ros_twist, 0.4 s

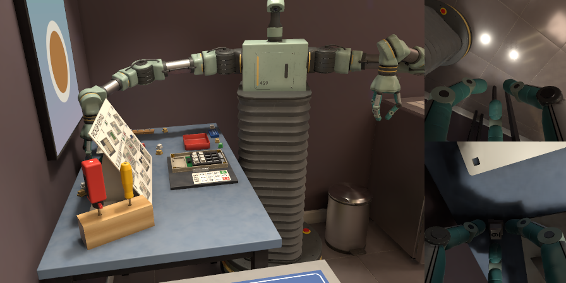R 420 -712 881, 12 -2 -99, 44 90 4, 31, tips 0 -23 146, 20 12 147, -20 12 147. L 342 381 1049, 0 0 -100, 17 99 0, 25, tips 0 20 147, 18 -10 147, -18 -10 147. Base. Camera 1679 -31 1446, -92 -15 -35, -14 99 -4

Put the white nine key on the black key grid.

right_twist: {linear: {x: 0.000, y: 0.000, z: 0.001}, angular: {x: 0.00, y: 0.00, z: 0.00}}
right_gripper: {position: 0.016}
right_thumb: {thumb_x: 0.000, thumb_y: 0.018, thumb_z: 0.000}
right_index: {index_x: -0.011, index_y: -0.004, index_z: 0.000}
right_middle: {middle_x: 0.017, middle_y: -0.009, middle_z: 0.000}
left_twist: {linear: {x: 0.000, y: 0.000, z: 0.000}, angular: {x: 0.00, y: 0.00, z: 0.00}}
left_gripper: {position: 0.025}
left_thumb: {thumb_x: 0.000, thumb_y: 0.000, thumb_z: 0.000}
left_index: {index_x: 0.000, index_y: 0.000, index_z: 0.000}
left_middle: {middle_x: 0.000, middle_y: 0.000, middle_z: 0.000}
cmd_vel: {linear: {x: 0.000, y: 0.000}, angular: {z: 0.000}}
